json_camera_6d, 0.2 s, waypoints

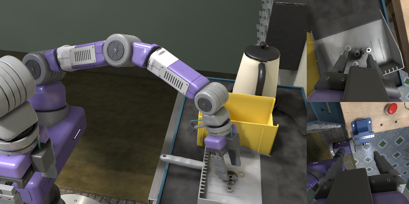R -206 160 598, 1 81 59, -21 58 -79, 94. L 217 190 979, 29 89 35, -65 45 -61, 59. Camera 779, -1 -81 -59
{"right": {"position": [-0.206, 0.160, 0.598], "rotation": [0.977, 0.119, -0.178, -0.214, 0.579, -0.787], "gripper": 0.094}, "left": {"position": [0.217, 0.190, 0.979], "rotation": [0.700, 0.054, -0.712, -0.655, 0.449, -0.609], "gripper": 0.059}}

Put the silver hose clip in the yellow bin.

{"right": {"position": [-0.206, 0.160, 0.598], "rotation": [0.977, 0.120, -0.178, -0.214, 0.579, -0.787], "gripper": 0.094}, "left": {"position": [0.221, 0.203, 0.984], "rotation": [0.700, 0.054, -0.712, -0.654, 0.449, -0.609], "gripper": 0.059}}
